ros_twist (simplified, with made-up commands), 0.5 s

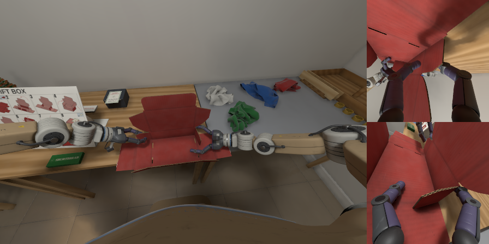R 411 -101 838, 34 88 -32, 89 -19 42, 99, tips 0 -58 146, 0 58 147. L 446 152 859, 31 -66 -69, 83 54 -15, 30, tips 0 24 146, 0 -23 147. Base. Head -7 51. Camera 95 -10 1373, 63 -8 -78, -12 -99 0

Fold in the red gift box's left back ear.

right_twist: {linear: {x: 0.000, y: 0.001, z: 0.000}, angular: {x: 0.00, y: 0.00, z: 0.00}}
right_gripper: {position: 0.084}
right_thumb: {thumb_x: 0.000, thumb_y: 0.000, thumb_z: 0.000}
right_index: {index_x: 0.000, index_y: 0.000, index_z: 0.000}
left_twist: {linear: {x: -0.091, y: -0.086, z: 0.006}, angular: {x: 0.17, y: 0.49, z: 0.66}}
left_gripper: {position: 0.029}
left_thumb: {thumb_x: 0.000, thumb_y: -0.003, thumb_z: -0.001}
left_index: {index_x: 0.000, index_y: 0.000, index_z: 0.000}
cmd_vel: {linear: {x: 0.000, y: 0.000}, angular: {z: 0.000}}
head: {pan: 0.00, tilt: 0.00}
